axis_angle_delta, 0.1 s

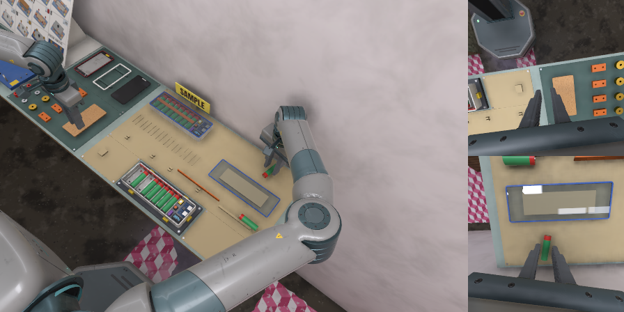R 733 -233 33, 0 0 -100, 19 98 0, 28. L 432 337 90, 0 0 -100, 1 100 0, 22. Base. Camera 174 -385 949, 47 25 -84, 60 -80 9

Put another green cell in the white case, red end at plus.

right position: 0.0 0.1 -1.2
left position: 0.0 0.0 0.0
base: 0.0 0.0 0.0
